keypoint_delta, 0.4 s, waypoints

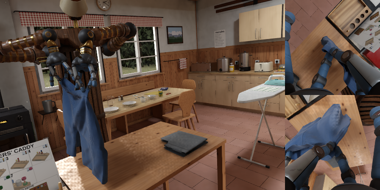R -507 120 1264, 13 99 -7, 54 -1 84, 0, tips 0 -6 181, 116 0 177, 1 12 183, -116 0 177. L -305 144 1017, -7 92 -39, -76 -30 -57, 0, tips 0 4 180, 116 0 177, -2 -12 184, -116 0 177. Base. Camera 1481, -2 20 98, 100 10 0

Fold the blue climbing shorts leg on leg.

R482509484492500494500500499t500538472i500500500m499447454r500500500 L478493488506494487506494486t500466473i500500500m503557453r500500500 B500500500
